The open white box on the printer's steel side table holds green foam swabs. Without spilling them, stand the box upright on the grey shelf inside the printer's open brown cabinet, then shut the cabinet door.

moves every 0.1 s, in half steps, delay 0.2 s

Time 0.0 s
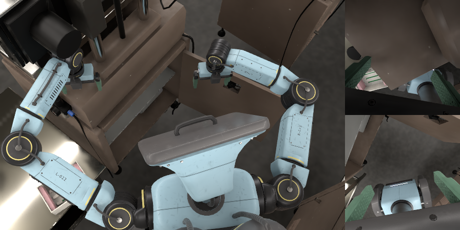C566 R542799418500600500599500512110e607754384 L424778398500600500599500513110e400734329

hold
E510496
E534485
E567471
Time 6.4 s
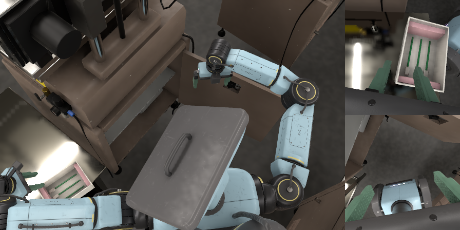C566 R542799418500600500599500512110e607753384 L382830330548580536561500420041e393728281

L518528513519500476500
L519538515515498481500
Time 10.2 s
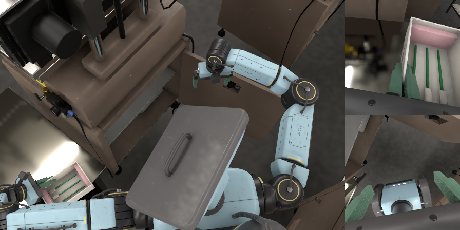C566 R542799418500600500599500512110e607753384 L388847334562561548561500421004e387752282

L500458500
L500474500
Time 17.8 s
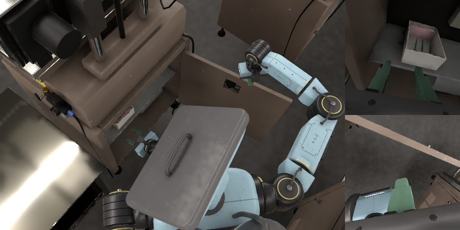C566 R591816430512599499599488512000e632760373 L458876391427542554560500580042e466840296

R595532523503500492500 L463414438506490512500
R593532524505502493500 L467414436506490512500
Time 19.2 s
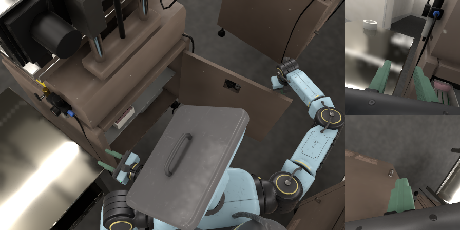C566 R633851439523597505597477510000e637774368 L439823351412519544545500589042e453834265

R500500500 L500500500
R498500496
R487500475498500501500
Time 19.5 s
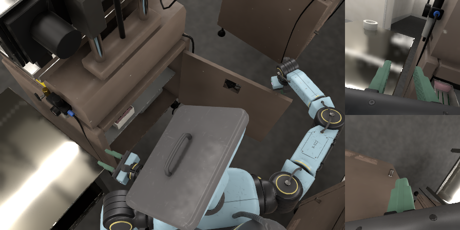C566 R633851439523597505597477510000e637774368 L439823351412518544545500589042e453834265

R474500450497500504500
R460500428497498508500
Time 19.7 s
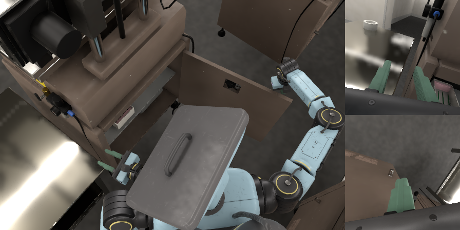C566 R632851438522597505597477510000e638774367 L439823351412518544545500589042e453834265

R448502410496498513500
R441502404495498516500
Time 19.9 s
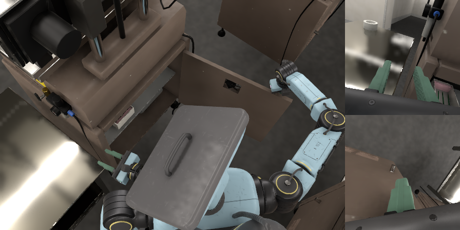C566 R629851432521598504597479511000e643773362 L439823351412518544545501589042e453834265

R437502409496498518500
R430500413496498518500
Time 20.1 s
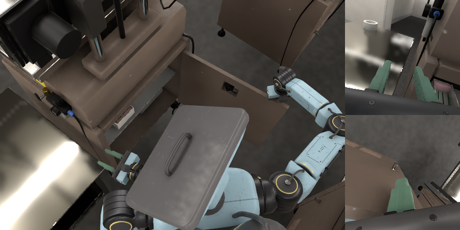C566 R623851421515599503598484512000e648772357 L439823351412518544545500589042e453834265

R426500414496498518500e520494474 L500500500
R423500421496498518500e515492481
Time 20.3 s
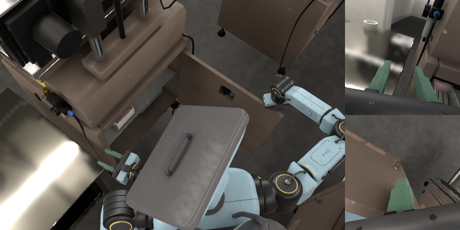C566 R615851412509600502599491513000e651772353 L439823351412518544545501589042e453834265

R420500424497498520500
R417500426497498520500
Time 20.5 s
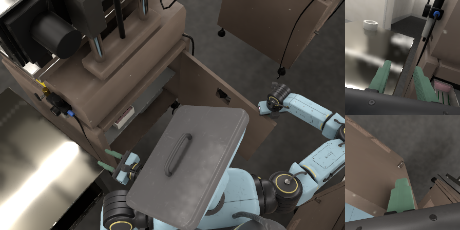C566 R607851403503600501599497514000e653771351 L439823351412518544545501589042e453834265

R411500429499498519500
R408500435499498519500
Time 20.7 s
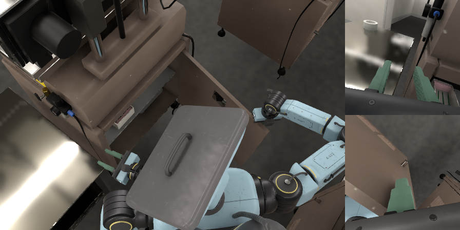C566 R598851395495600500599505514000e654771349 L439823351412518544545501589042e453834265

R405500439499498519500
R403500444501498520500
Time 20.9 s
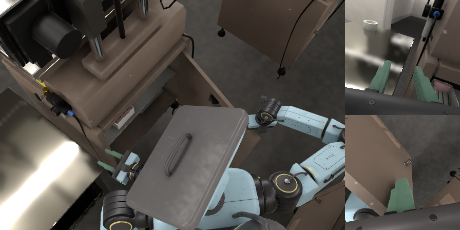C566 R588851387489599500598511515000e653773350 L439823351412518544545500589042e453834265

R402500450501500520500
R397498454501500520500
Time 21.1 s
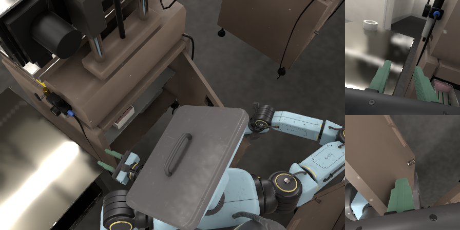C566 R578851381482598499597518516000e651776352 L439823351412518544545500589042e453834265

R396496460501498520500e459532537
R393498463501498520500e451534541
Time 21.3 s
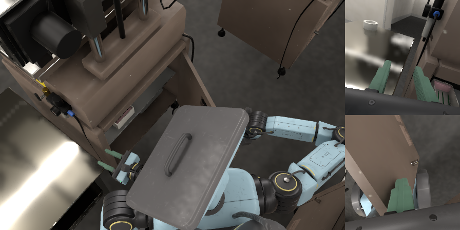C566 R566851375474597500595525516000e648779355 L439823351412518544545500589042e453834265

R391498469504498521500e443542538
R391498473504500521500e440544536
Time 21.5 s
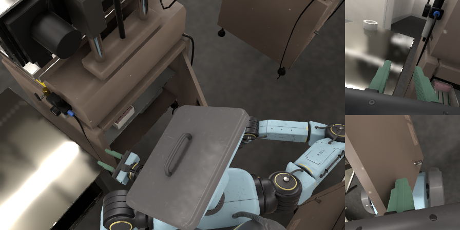C566 R555851371468595500593532517000e642783360 L439823351412518544545500589042e453834265

R392496479504500521500
R389496486506500520500
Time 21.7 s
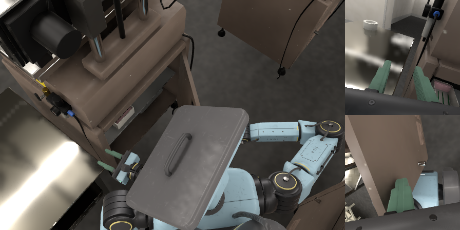C566 R543851368461592502591538518000e636788364 L439823351412518544545500589042e453834265

R389496490506500520500
R390496496506500520500
